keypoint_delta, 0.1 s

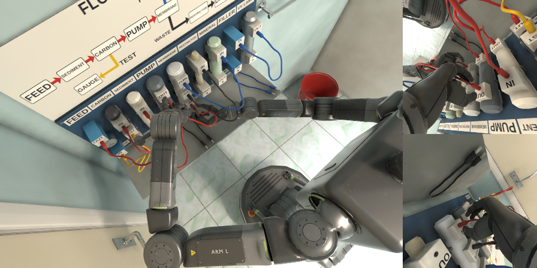R -112 832 442, -86 -9 51, -49 41 -77, 25, tips 15 27 124, 24 67 125, 6 67 125, -10 40 66, -21 39 59. L -191 661 387, -32 24 92, -34 -93 13, 28, tips 15 -27 124, 23 -70 124, 7 -71 125, -10 -41 66, -22 -39 59. Base. Camera 972, -10 92 37, 99 11 0

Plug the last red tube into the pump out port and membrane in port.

R499500500503498504499502497t500499500i500499500m500500500r500500501l500500499 L499500499502504500499495501t500500500i500503501m500503500r500500500l501501501
